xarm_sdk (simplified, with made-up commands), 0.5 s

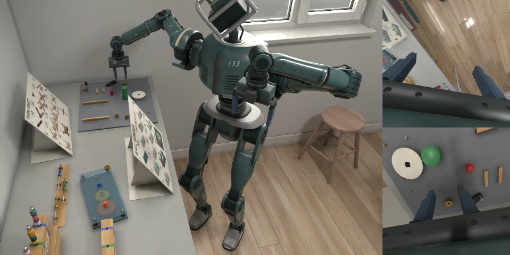R 12 -697 895, 0 0 -100, 70 -71 0, 43. L 358 260 1249, 0 0 -100, -4 100 0, 110. Base. Camera 1227 604 1932, -65 -43 -63, -57 82 2
right.set_servo_cartesian([11.6, -696.8, 895.1, -180.0, -0.4, 44.8])
right.set_gripper_position(330)
left.set_servo_cartesian([358.4, 260.1, 1249.0, 179.9, 0.0, -177.7])
left.set_gripper_position(850)
base.move(0.0, 0.0, 0.0)

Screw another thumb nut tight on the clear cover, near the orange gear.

right.set_servo_cartesian([-63.2, -745.9, 847.4, -180.0, 0.1, 35.4])
left.set_servo_cartesian([358.3, 260.0, 1248.7, 179.9, 0.0, -177.7])
base.move(0.1, 0.1, 0.0)
